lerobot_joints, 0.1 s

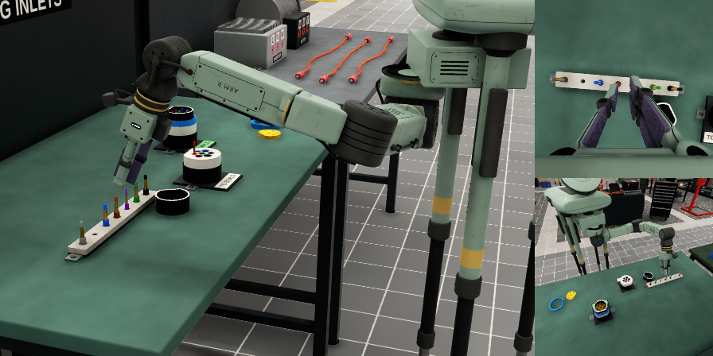R joints -72 100 74 91 82 83 -8, 791 202 948, 36 -10 -93, -24 -97 1, 18. Torso joints 586. Base. Camera 546 1578 1460, -1 -94 -35, -100 1 2
{"j1.pos": -71.8, "j2.pos": 99.7, "j3.pos": 74.3, "j4.pos": 91.2, "j5.pos": 82.1, "j6.pos": 83.3, "j7.pos": -8.5, "grip.pos": 15, "t1.pos": 586.5, "forward.pos": 0.0, "left.pos": 0.0, "turn_left.pos": 0.0}

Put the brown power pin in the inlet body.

{"j1.pos": -71.6, "j2.pos": 99.0, "j3.pos": 75.6, "j4.pos": 90.2, "j5.pos": 83.6, "j6.pos": 82.2, "j7.pos": -7.5, "grip.pos": 15, "t1.pos": 586.5, "forward.pos": 0.0, "left.pos": 0.0, "turn_left.pos": 0.0}
